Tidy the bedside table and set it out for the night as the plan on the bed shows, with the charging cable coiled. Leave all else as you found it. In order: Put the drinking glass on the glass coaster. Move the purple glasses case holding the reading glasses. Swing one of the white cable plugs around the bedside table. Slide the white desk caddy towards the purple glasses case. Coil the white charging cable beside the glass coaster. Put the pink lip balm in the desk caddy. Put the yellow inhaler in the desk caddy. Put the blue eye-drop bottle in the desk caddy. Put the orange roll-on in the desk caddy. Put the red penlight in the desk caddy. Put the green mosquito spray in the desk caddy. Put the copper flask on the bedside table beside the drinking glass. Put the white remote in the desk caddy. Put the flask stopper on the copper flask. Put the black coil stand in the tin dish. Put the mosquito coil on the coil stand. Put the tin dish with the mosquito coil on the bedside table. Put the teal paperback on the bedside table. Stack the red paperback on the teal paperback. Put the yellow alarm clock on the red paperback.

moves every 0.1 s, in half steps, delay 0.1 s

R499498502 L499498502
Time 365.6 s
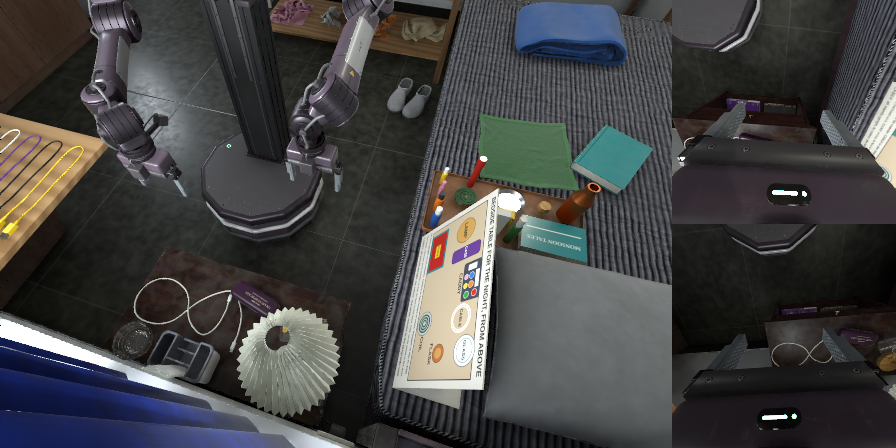C559 R387682385500600500596500471110e359623470 L483683390500600500596500471110e514605456

hold
L498496499498504500500
L496494491498510499500e505494488
L494492485498516499500e511486479
L493488481495522497500e517480475
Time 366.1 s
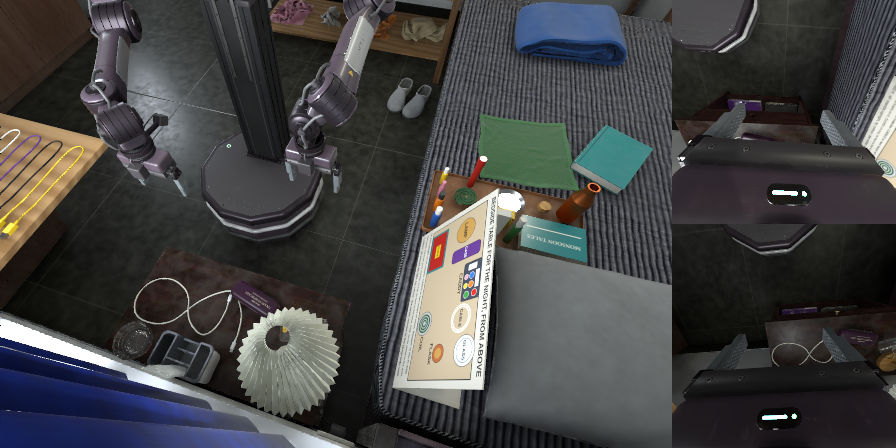C559 R387682385500600500596500471110e359623470 L483682388500600499594499466110e515604455

L493486479493528498500e518476473
L494484477493534498500e521470468
L496482474495538495500e524462463
L500482475494542493500e525454461
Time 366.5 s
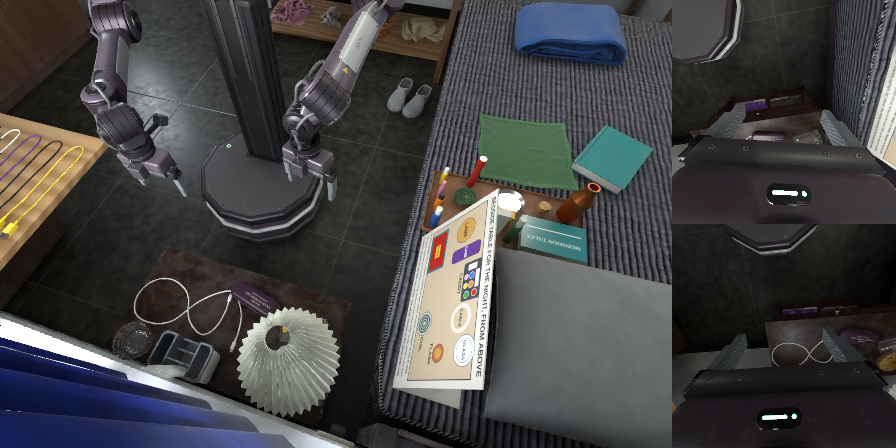C559 R387682385500600500596500471110e359623470 L482680383502600495583496445110e519599449

L505482478494546493500e528446462
L512482483496550491500e528440464
L523482486495552489500e526432465
L535482491497552488500e525424469
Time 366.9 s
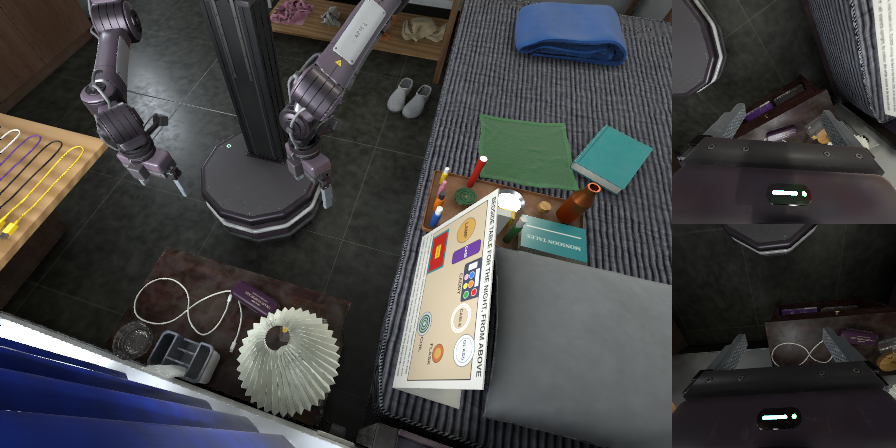C559 R387682385500600500596500471110e359623470 L484676378506599490558488419110e525587441

L547480499501552487500e522418474
L559478504502552485500e520412479
L573474511504550484500e518408487
L587470518506548484500
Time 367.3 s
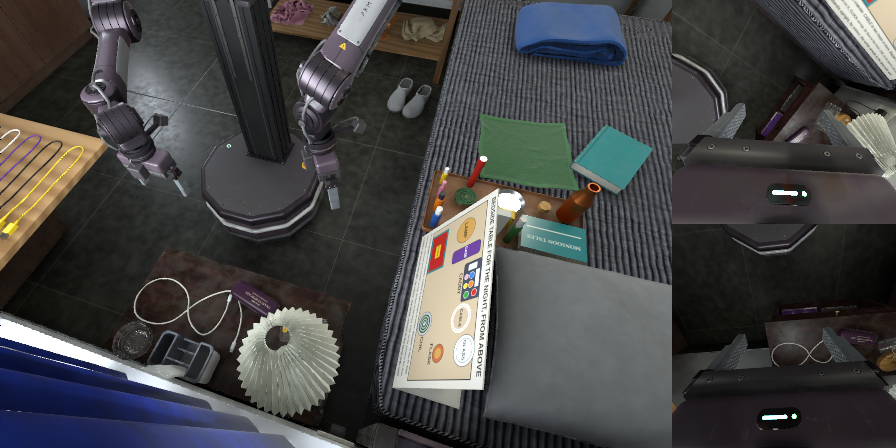C559 R387682385500600500596500471110e359623470 L495672378512598487519485403110e530568435

L595466526507546486500
L603460534509542485500e503400514
L607454542509536485500e500410527
L608448548507532488500e497414538
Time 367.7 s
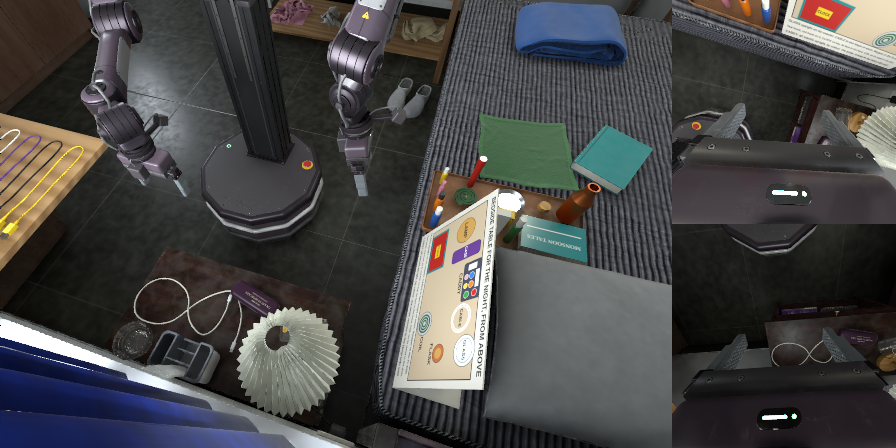C559 R387682385500600500596500471110e359623470 L517664383519598488484491402110e532545436

L609446560509530487500e492416541
L601444566508526490500e487422547
L595440569506520492500e484428551
L584442574505518495500e480436554
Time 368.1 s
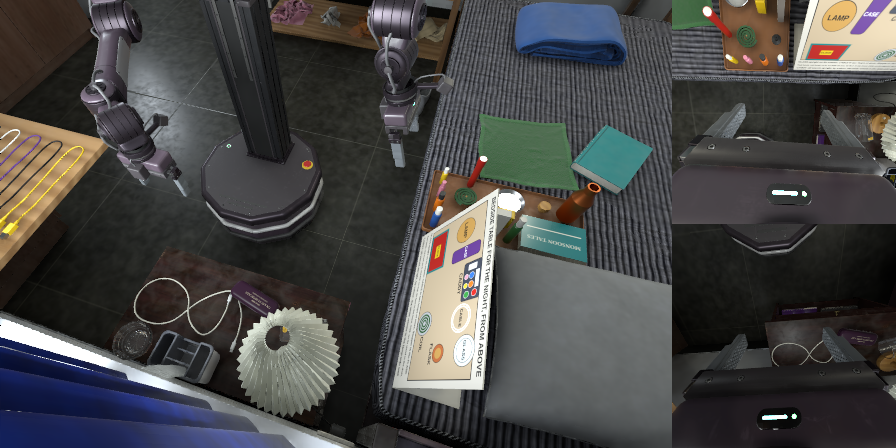C559 R387682385500600500596500471110e359623470 L541652396524596489463499407110e530526445

L572444577505516497500e476444555
L562448575503512497500e476452553
L551452572500510498500e476460553
L539458569500508498500e477466549
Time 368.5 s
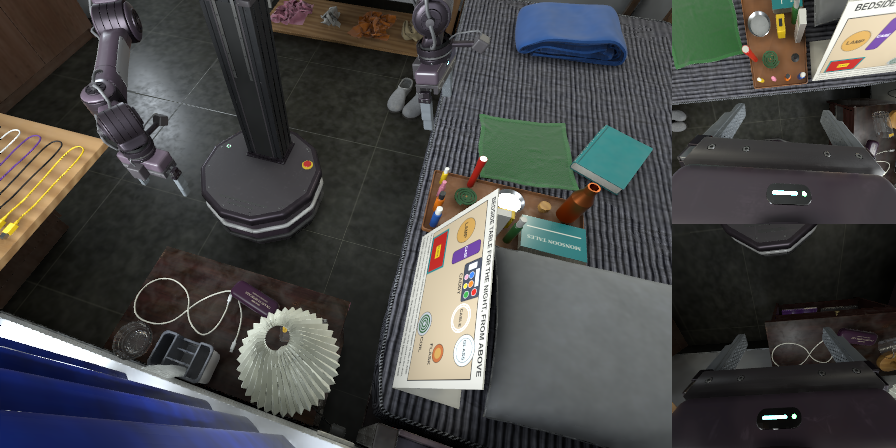C559 R387682385500600500596500471110e359623470 L557641412525596489453502412110e525512458

L532464562500506500500e478474545
L524470554498506500500e480480538
L516474548e481484533
L510480539498504500500
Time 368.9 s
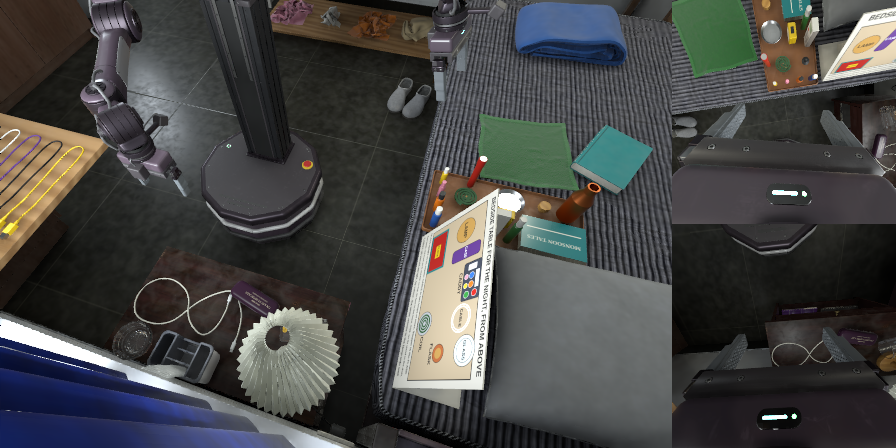C559 R387682385500600500596500471110e359623470 L564633425525596487449501414110e520505469

L507486527
L504492517
L500496508498500499500
hold
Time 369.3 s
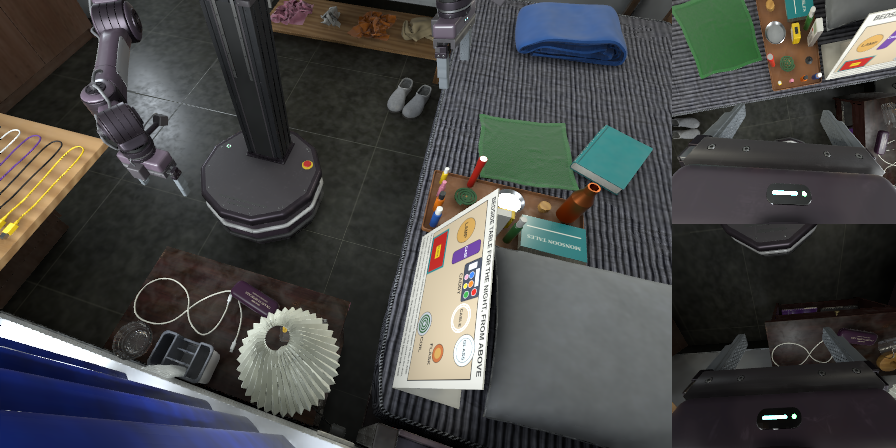C559 R387682385500600500596500471110e359623469 L565631430525596485447501415110e517503473

L499498502500500500500
hold
hold
R499500502498498500500
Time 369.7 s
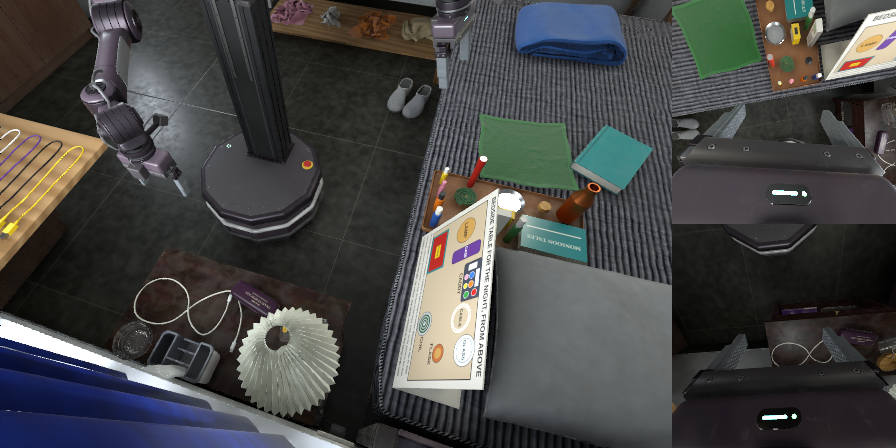C559 R387682385500600500596500471110e359623469 L565631430525596485447500415110e517503474

R494500501496490501500
R488500503493476504500
R483500506489462507500
R481500513486446510500e461506524
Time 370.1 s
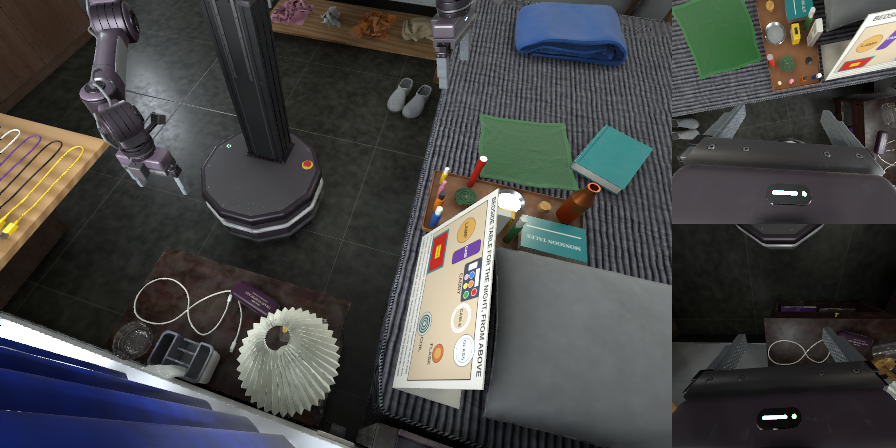C559 R386683385498600497598501480110e357624470 L565631430525596485447500415110e517503473

R484502518484432512500e450506531
R489504530485422514500e442504533
R496506544487412515500e437502536
R506506558490404517500e434496541
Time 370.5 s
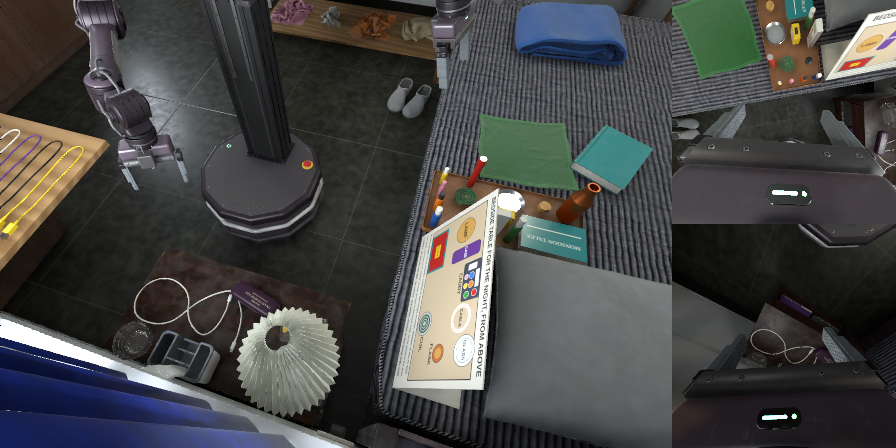C559 R383683391494598482592512537110e346625477 L565631430525596485447500415110e517503473

R514508575492398516500e430492544
R520512592495398514500e430486544
R525512603497400511500e434482543
R527510611500404508500e440480541
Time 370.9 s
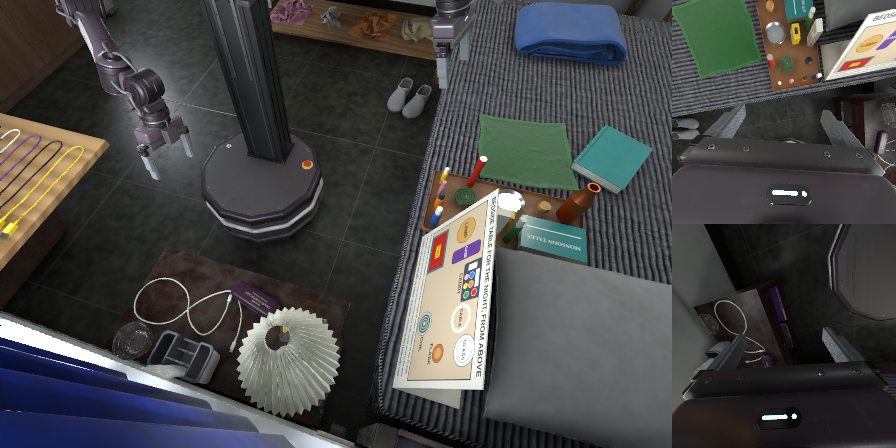C559 R387686408500597474537524590110e331623487 L565631430525596485447500415110e517503473

R523508612501414506500e449478537
R520504606503426503500e457478533
R517502595502438501500e465480527
R512500575502452500500e474484521
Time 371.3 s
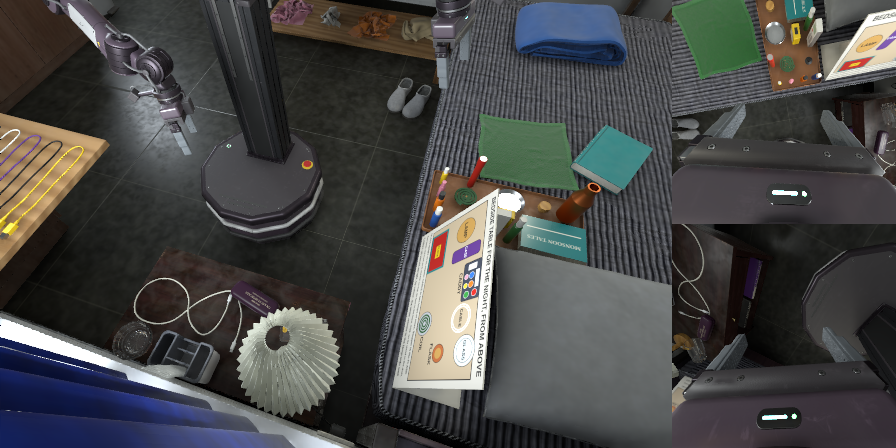C559 R392687432511597478476524594110e318618495 L565631430525596485447500415110e517503473

R508498551502468500500e485490514
R502500526502486500500
R500500508
hold
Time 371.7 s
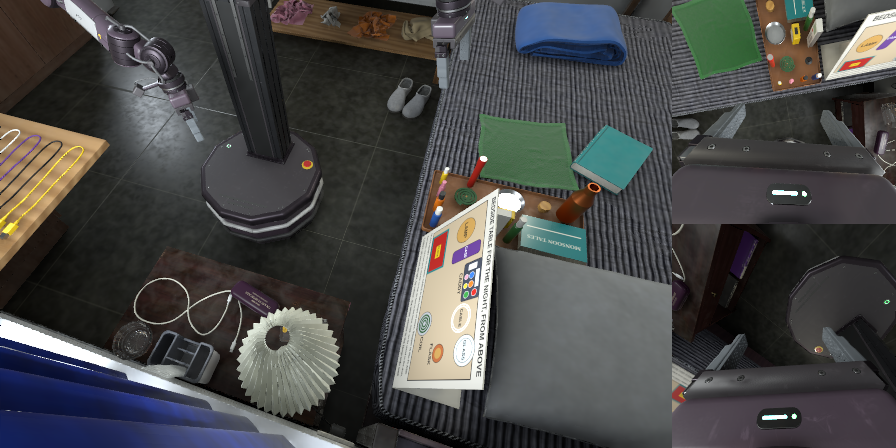C559 R394687441515597482458523588110e314615498 L565631430525596485447500415110e517503473

R500500502500500500500
R499500502
R498498499498496499500
R497496497498488499500
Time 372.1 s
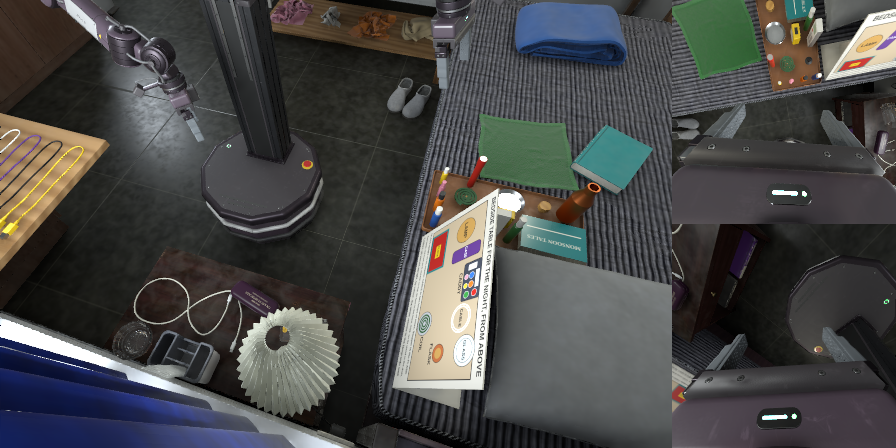C559 R394687441515597482458523588110e314615498 L565631430525596485447500415110e517503473

R494492491494476499500
R492488485490460500500
R489482480484446500500
R488478474479436499500
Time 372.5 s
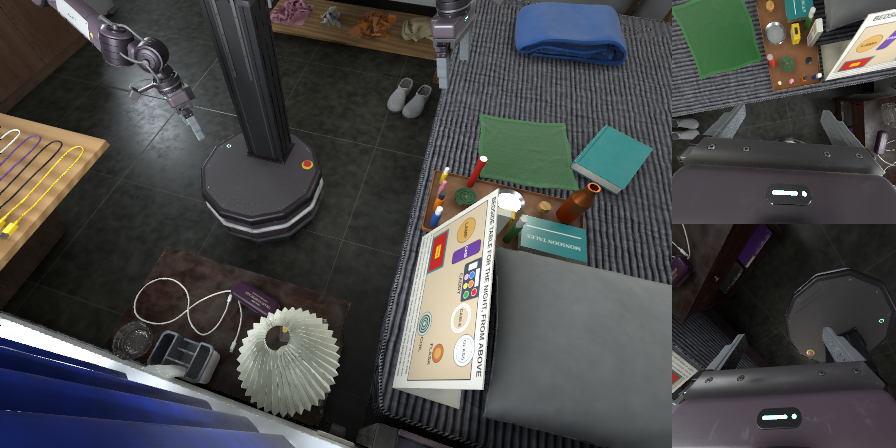C559 R393685439520596481438528573110e311613495 L565631430525596485447500415110e517503473

R484474469476430502500
R484472467470428503500
R481470465468428504500
R478468462465430507500
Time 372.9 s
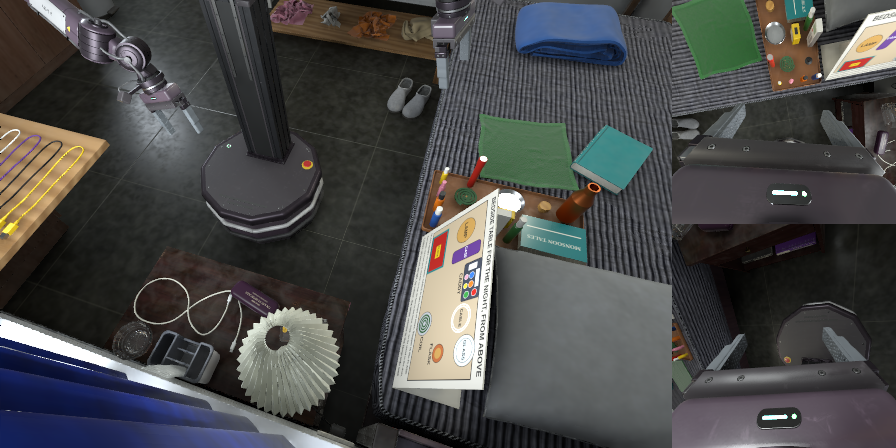C559 R390679431530592475410536524110e301605488 L565631430525596485447500415110e517503473

R479464458461432508500
R476462454459432510500
R471456447456434513500
R466450438454438515500
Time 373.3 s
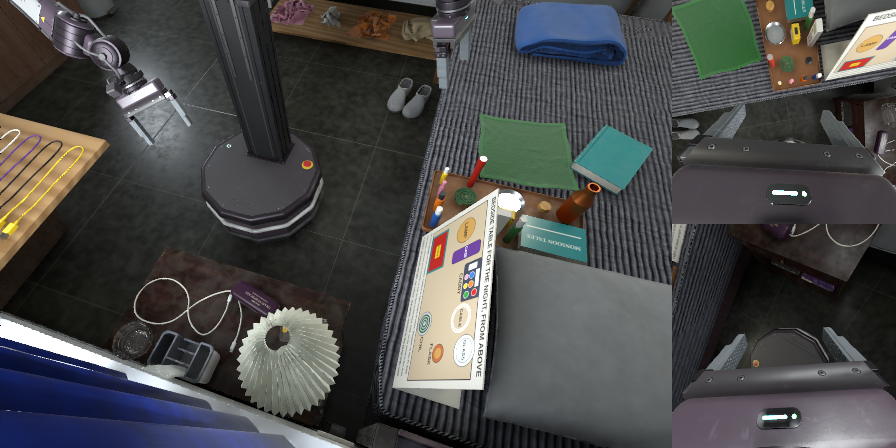C559 R384671421539586467410527465110e294596485 L565631430525596485447500415110e517503473

R463448435458446514500
R464448437468460512500
R469456448480476509500
R479470464489488505500
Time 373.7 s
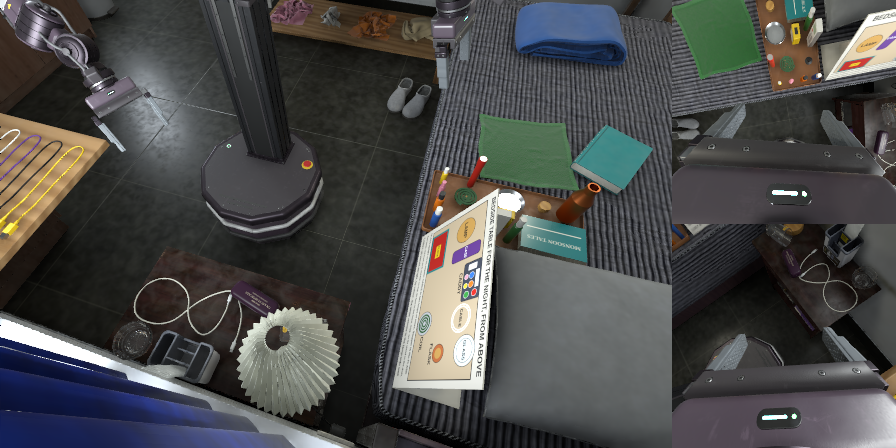C559 R377660407544580459428504431110e289588483 L565631430525596485447500415110e517503473

R487482481494494501500
R492492494
hold
hold
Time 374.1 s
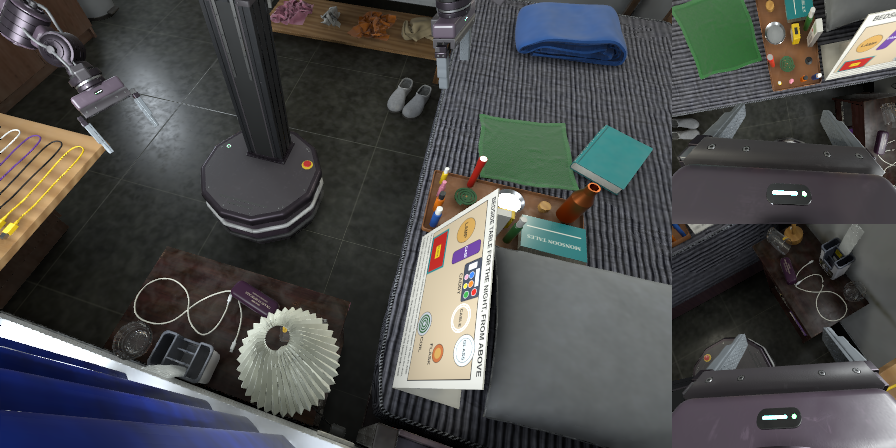C559 R374657403545579458431500428110e288585482 L565631430525596485447500415110e517503473

hold
R500500502
hold
R499500504
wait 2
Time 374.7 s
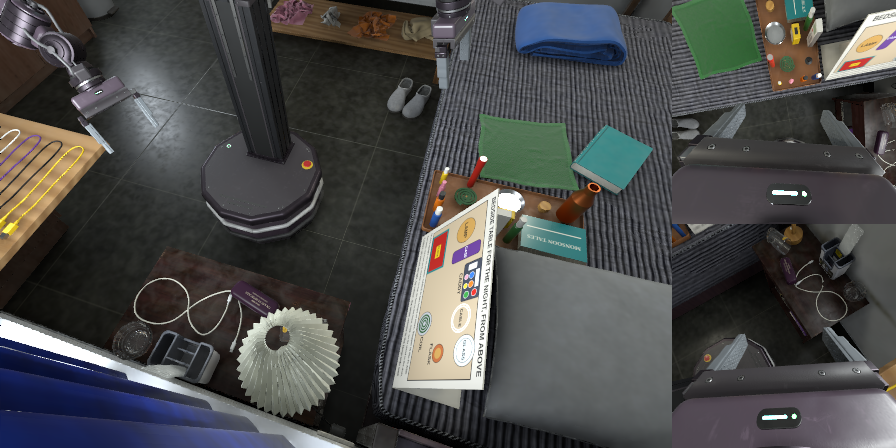C559 R374657403545579458431500428110e288586482 L565631430525596485447500415110e517503473

hold
B502501501
B508506505
B516513510
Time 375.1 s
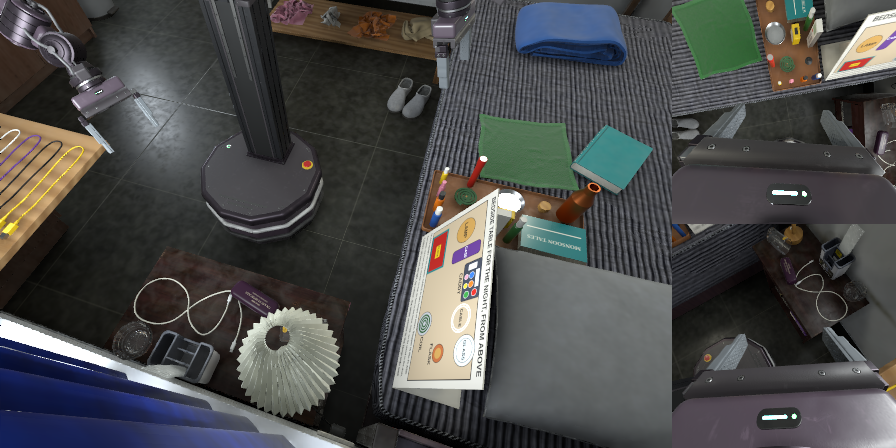C559 R375657403545579458431500427110e288585482 L565631430525596485447500415110e517503473

B525520515
B534526520
B540532524
B545536527
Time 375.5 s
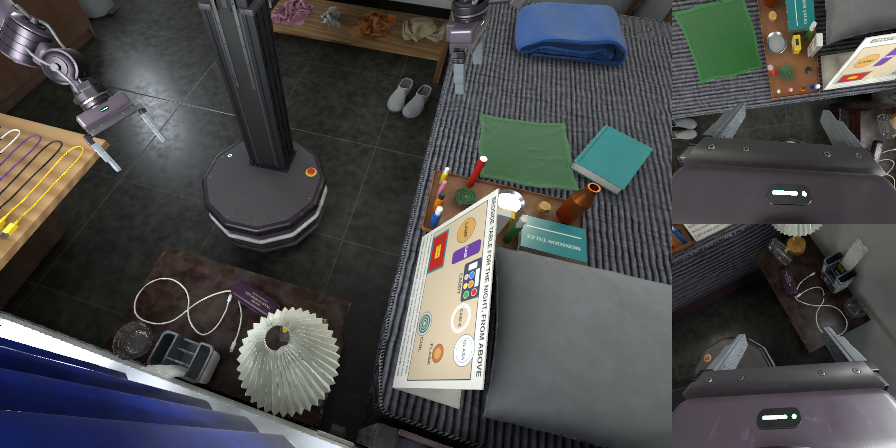C559 R385657386547579460435500424110e293586464 L574631423526596486452500412110e523503465

B548538529
B549540530
R500498502 B549540530
B548538529
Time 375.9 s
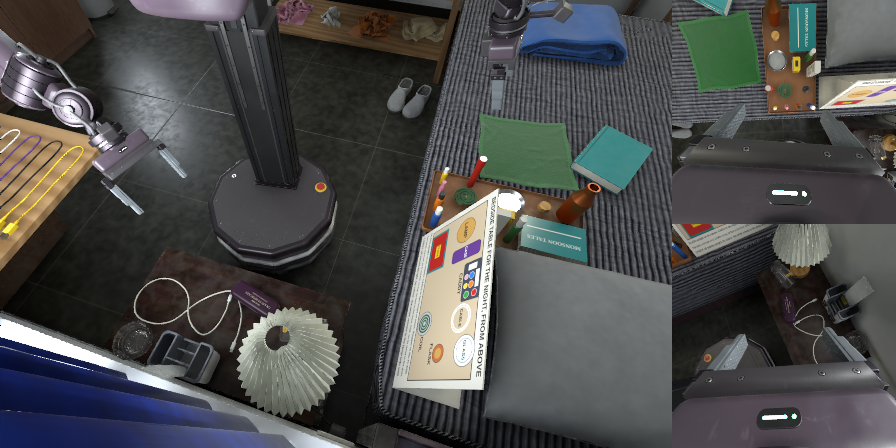C559 R406657358550579465442500418110e307586429 L591631412527596489460500408110e536503450

B544535527
B538531524
B532526520
B525520515
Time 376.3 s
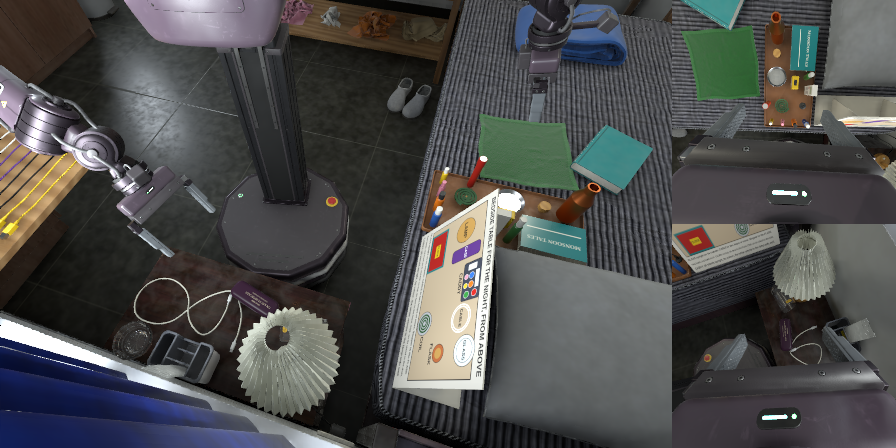C559 R426657336553579469449500414110e322585397 L606631404527596491468500405110e548503438

B517513510
B507505505
hold
hold
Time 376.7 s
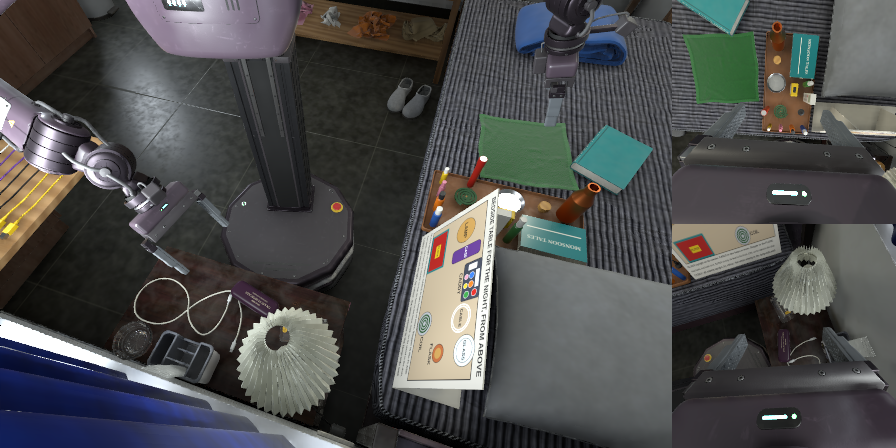C559 R433657329554579470451500413110e329585385 L611631402527596492470500405110e554503433

hold
hold
hold
hold
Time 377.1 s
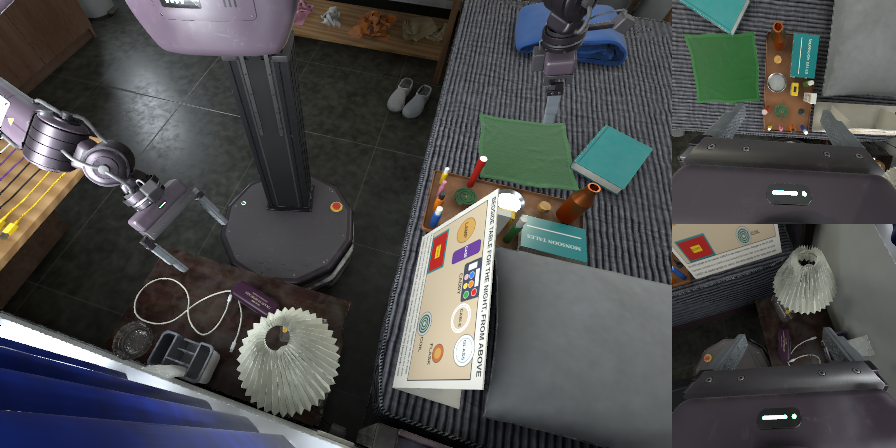C559 R433657330554579470451500413110e329586385 L611631403528596492470500405110e554503433

hold
L497496505
hold
hold
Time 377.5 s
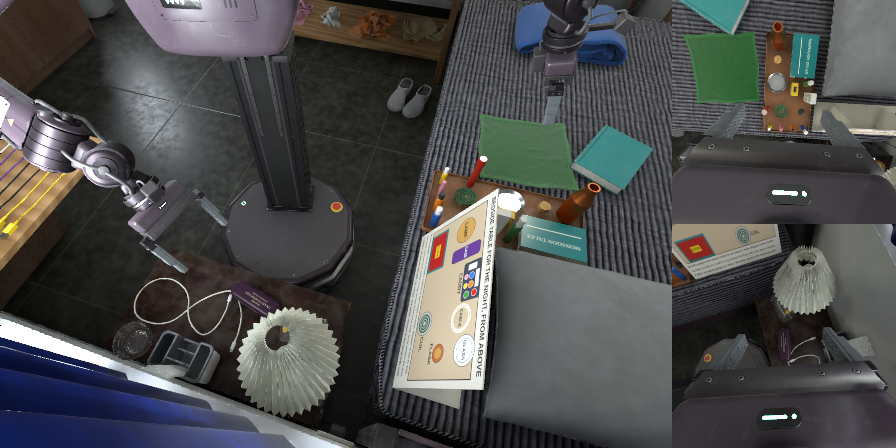C559 R433657330554579470451500413110e329585384 L611631403528596492470500405110e554503433

R500504500 L498504500
R498512500e500514500 L498512500e500514500
R499522502e500524500 L499522502e498524500
R499530502e500534500 L499530502e498534500
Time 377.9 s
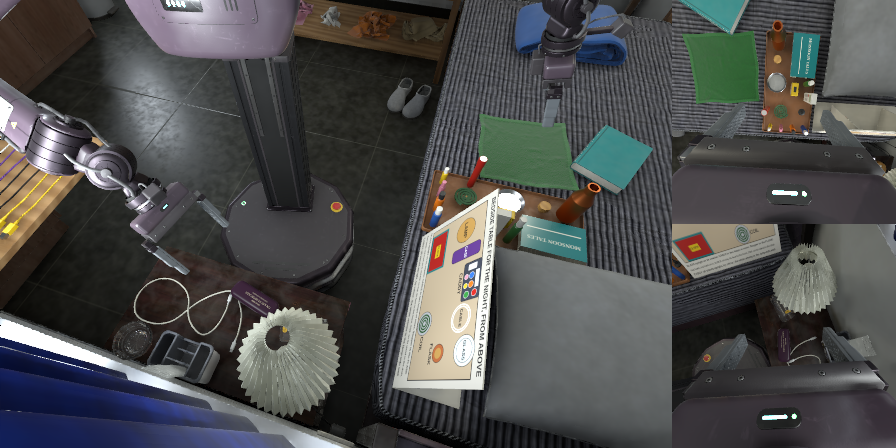C559 R433659330554579470451500413110e329587384 L611633403528596492470500405110e554504433

R498540500e500540500 L499538502e502540500
R499550502e502544500 L498548500e505546497
R499550502e502544500 L498550500e505546497
R499542502e500544500 L499542502e502544500
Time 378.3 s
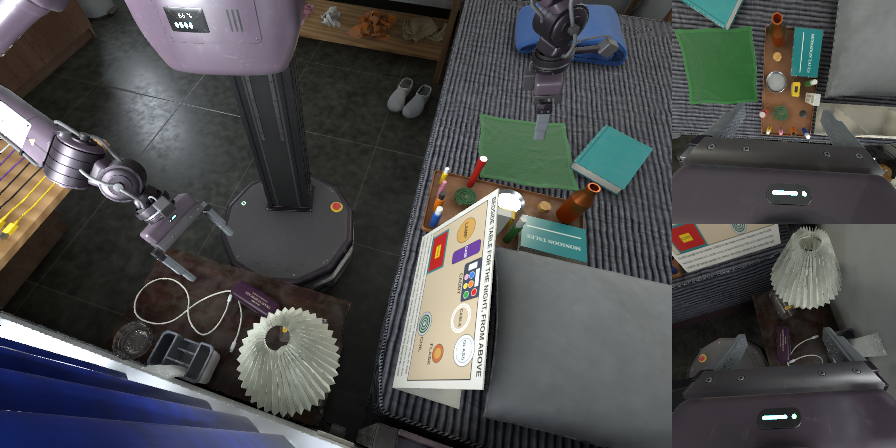C559 R433669330554579470451500413110e329595384 L611643403528596492470500405110e555513433

R499542502e500542500 L499540502e500542500
R498542500e500542500 L497540503e502542500
R498538500e500540500 L499538502e500540500
R499538502e500540500 L498538500e500540500
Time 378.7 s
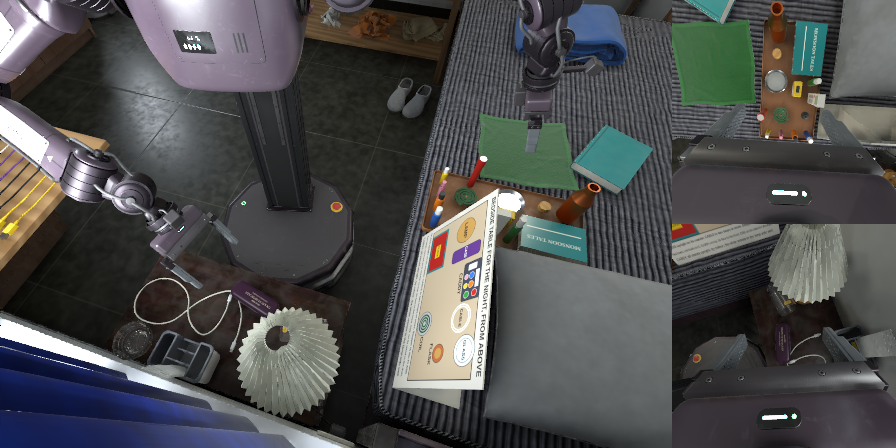C559 R433679330554579470451500413110e330605385 L611653403528596492470500405110e555523433

R499538502e500540500 L498536500e498540500
R498538500e500540500 L499538502e500540500
R498536500e500540500 L499536502e500538500
R499538502e500540500 L499536502e500538500
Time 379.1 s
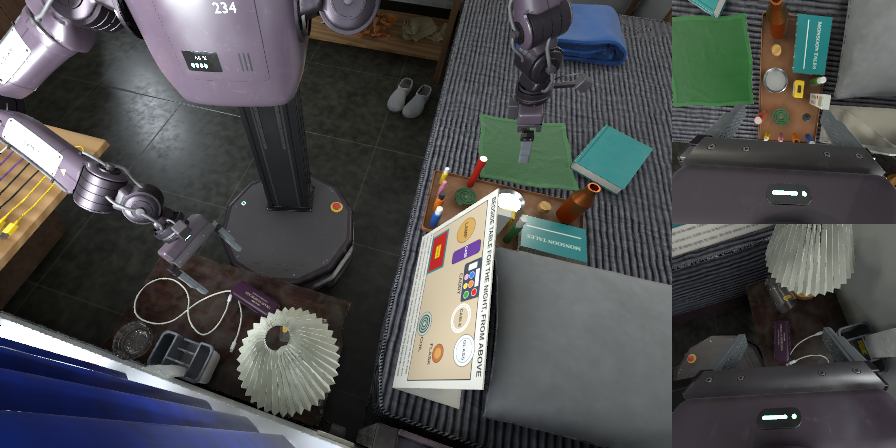C559 R433687330554579470451500413110e330614385 L611662403528596492470500405110e555532433

R499540502e500540498 L499538502e500540500
R499540502e500540498 L498538500e500540500
R498540500e500542500 L498540500e502540500
R498536500e500540500 L499536502e500538500
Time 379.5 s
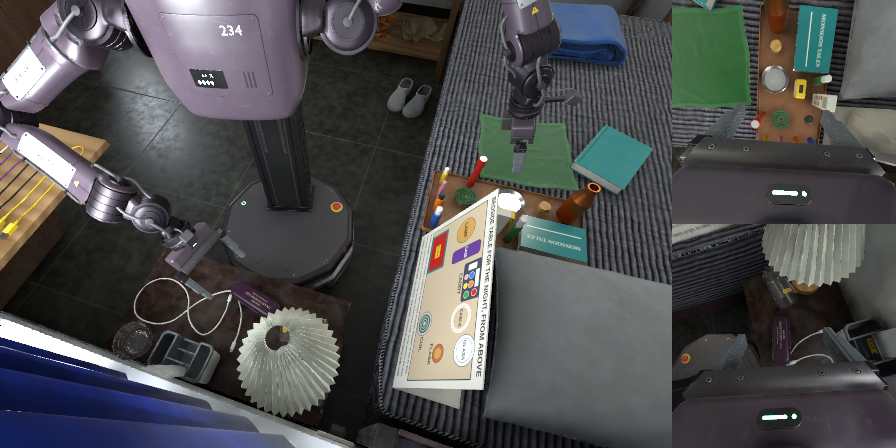C559 R433696330554579470451500413110e329623385 L611670403528596492470500405110e555541433

R500536502e500538498 L499534502e500538500
R500536502e500538498 L498536500e500538500
R498538500e500540500 L498538500e500540498
R498534500e500540500 L498534500e498538499
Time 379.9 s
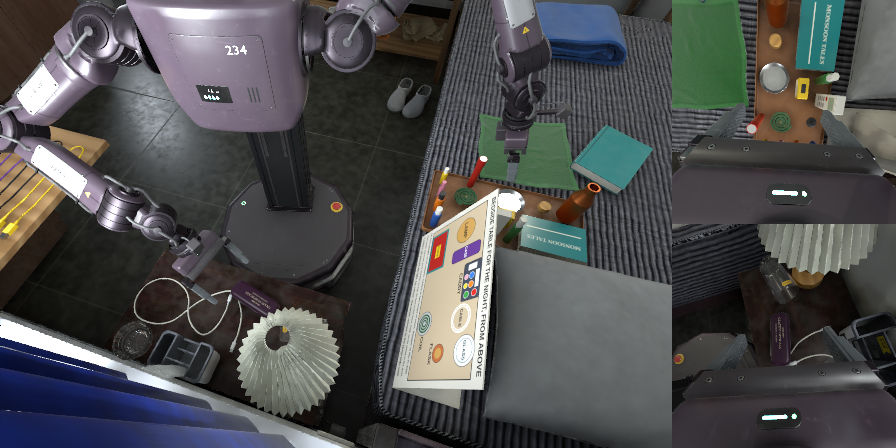C559 R433704330554579470451500413110e330631384 L611678403528596492470500405110e555549433

R499526502e498536499 L499524502e492532502
R499514502e500522498 L499514502e494520501
R498504500
L500500502
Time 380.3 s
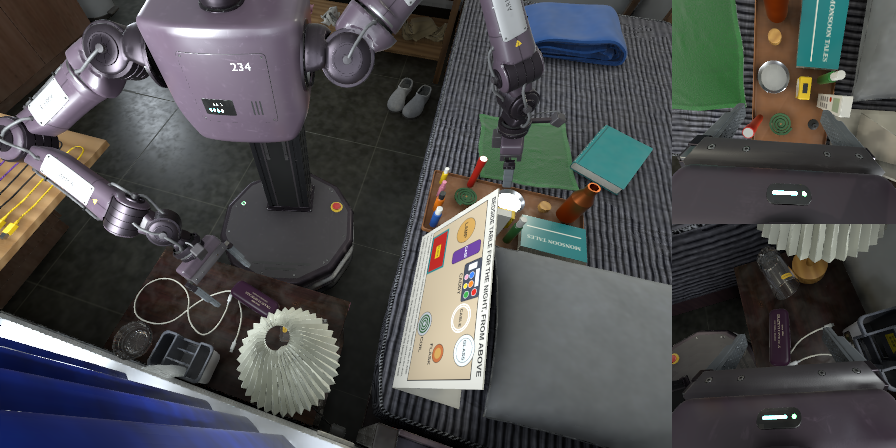C559 R433710330554579470451500413110e329639384 L611684403528596492470500405110e554556433

hold
hold
hold
R504508493499496496480
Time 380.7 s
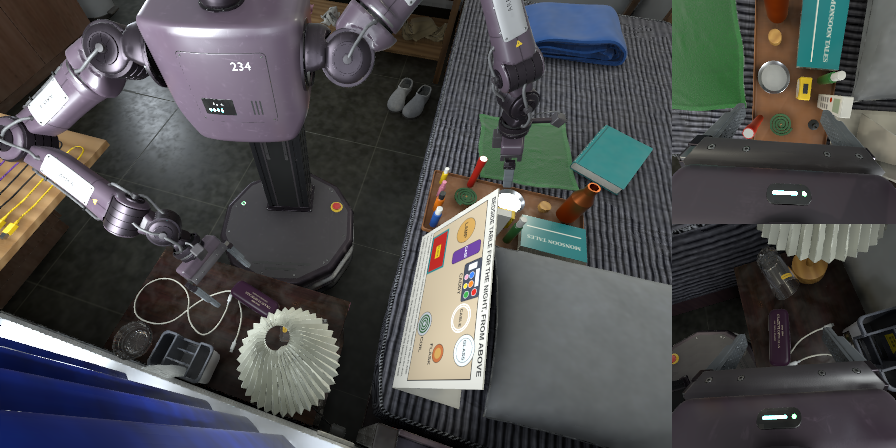C559 R433710330554579470451500413110e329639384 L611684403528596492470500405110e554556433

R510518483499490494500
R517532469498482490500
R526542456496474484500
R537550448495466479500
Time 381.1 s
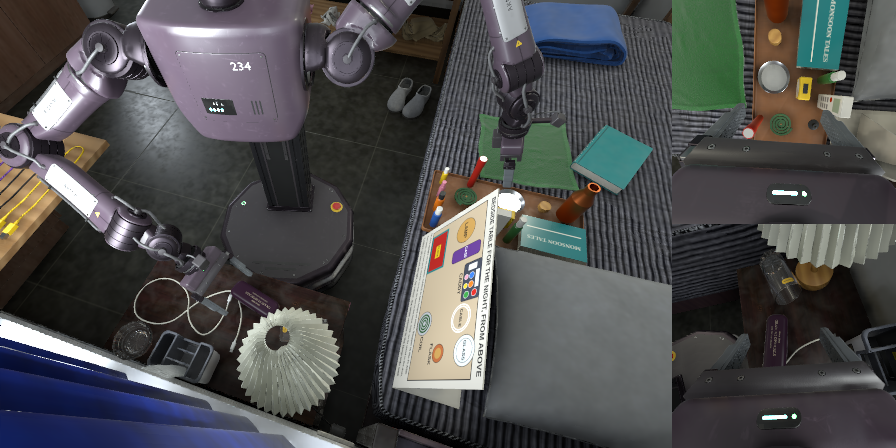C559 R436715324561575475461502408095e332641382 L611684403528596492470500405110e554556433

R546554445494462475500
R550546453492468475500
R548534468492474477500
R535520481494482485500
